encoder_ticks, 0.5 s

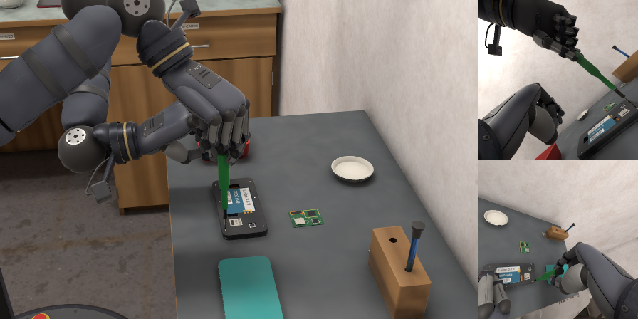R joints 0 12 -27 123 -21 -93 46, 435 -165 1025, 2 -6 -100, 93 -37 4, 2, tips 17 35 124, 17 59 125, 6 45 63, -10 43 56, -22 42 50. L joints 16 -1 -89 65 -78 -95 103, 430 -49 962, 84 25 -49, -51 3 -86, 0, tips 21 -44 80, 18 -48 125, 6 -43 74, -10 -40 67, -22 -39 60. Torso joints 920. Base. Camera 509 -868 1489, -6 83 -56, 100 7 -1
2045,2181,1736,3444,1805,995,2568,2,17,35,124,17,59,125,6,45,63,-10,43,56,-22,42,50,2235,2032,1040,2789,1159,971,3220,0,21,-44,80,18,-48,125,6,-43,74,-10,-40,67,-22,-39,60,920,0,0,2048

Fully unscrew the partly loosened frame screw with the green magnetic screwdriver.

2043,2182,1736,3439,1805,1002,2570,0,20,57,115,20,36,115,6,45,63,-11,42,56,-22,42,50,2235,2031,1040,2788,1159,971,3221,0,21,-44,80,17,-48,124,6,-43,75,-10,-40,67,-22,-39,60,920,0,0,2048
